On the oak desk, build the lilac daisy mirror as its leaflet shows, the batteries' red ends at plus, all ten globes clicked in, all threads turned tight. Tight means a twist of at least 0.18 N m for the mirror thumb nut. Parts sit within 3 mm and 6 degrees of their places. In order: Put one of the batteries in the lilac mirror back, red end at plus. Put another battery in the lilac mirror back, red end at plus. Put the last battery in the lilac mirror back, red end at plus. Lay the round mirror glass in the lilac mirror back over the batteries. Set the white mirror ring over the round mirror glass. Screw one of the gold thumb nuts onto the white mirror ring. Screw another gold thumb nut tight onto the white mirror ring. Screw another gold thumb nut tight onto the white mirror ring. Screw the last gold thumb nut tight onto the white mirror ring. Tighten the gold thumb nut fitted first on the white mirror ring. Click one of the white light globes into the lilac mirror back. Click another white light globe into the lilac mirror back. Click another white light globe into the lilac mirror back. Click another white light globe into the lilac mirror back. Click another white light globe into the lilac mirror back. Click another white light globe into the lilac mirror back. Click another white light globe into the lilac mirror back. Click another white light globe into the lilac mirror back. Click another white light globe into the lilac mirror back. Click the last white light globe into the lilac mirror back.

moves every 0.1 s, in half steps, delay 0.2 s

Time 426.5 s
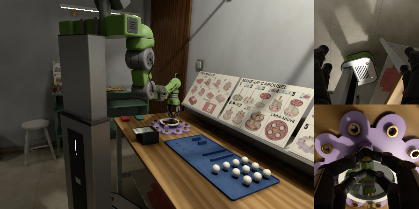C515 R535616616501600500589500455009t518488644i518513645m482504645r482495645e502557546 L356596652500600500582500557126t518574647i518426647m482426647r482574647e388557586

R489512506498586501500t501526484i500461474m500461468r500540468
R487512510498608501500
R490512513498614501500
R494512515500614503500
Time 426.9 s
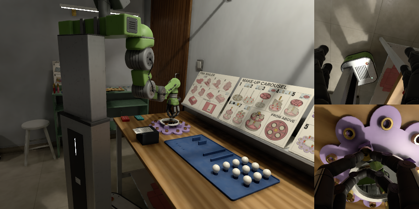C515 R534616617501600500565500424009t518488644i518513644m482504645r482495645e501558547 L356596652500600500582500557126t518574647i518426647m482426647r482574647e388557586

R496512515500616503500
R500512517500616503500
R505512516501616502500
R508512514501614502500
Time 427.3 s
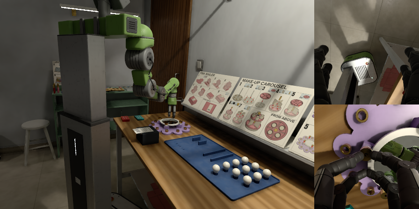C515 R533616620501600500489500401009t518488644i518514645m482504645r482495645e501559550 L356596652500600500582500557126t518574647i518426647m482426647r482574647e387557586

R510512513501614502500
R513512510501614502500
R516512508503614500500
R518512504503614500500
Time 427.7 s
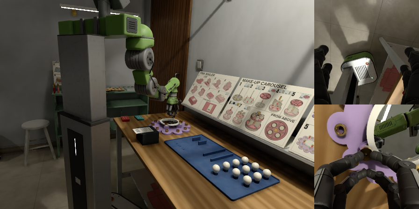C515 R534616623501600499421500439010t518488644i518514645m482504645r482495645e503559553 L356596652500600500582500557126t518574647i518426647m482426647r482574647e387557586

R518512501503616500500
R520512497501616502500
R518512494500614500500
R517512490502610499500
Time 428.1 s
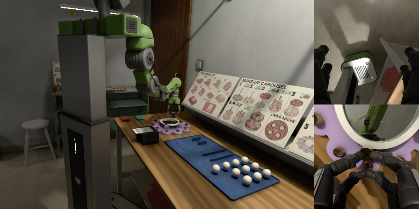C515 R538616624500600499401500516010t518488644i518514645m482504645r482495645e505559555 L356596652500600500582500557126t518574647i518426647m482426647r482574647e387557586

R514512489502600499500
R510512490502568499500
R505512494502536499500
hold
